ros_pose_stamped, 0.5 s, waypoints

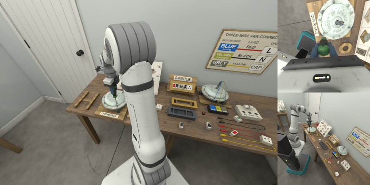R 536 -73 220, 1 0 -100, 61 -79 1, 31. Base. Head -35 43. Camera -9 103 706, 60 -42 -68, -57 -82 0
pose: {position: {x: 0.5357, y: -0.0733, z: 0.2201}, orientation: {x: 0.946, y: 0.325, z: 0.006, w: 0.003}}
gripper: {position: 0.0309}
base: {forward: 0.0000, left: 0.0000, turn_left: 0.000}
head: {pan: -0.607, tilt: 0.744}

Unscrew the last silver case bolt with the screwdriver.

pose: {position: {x: 0.5373, y: -0.0751, z: 0.2160}, orientation: {x: 0.591, y: 0.807, z: 0.001, w: 0.001}}
gripper: {position: 0.0217}
base: {forward: -0.0003, left: 0.0000, turn_left: 0.000}
head: {pan: -0.603, tilt: 0.744}
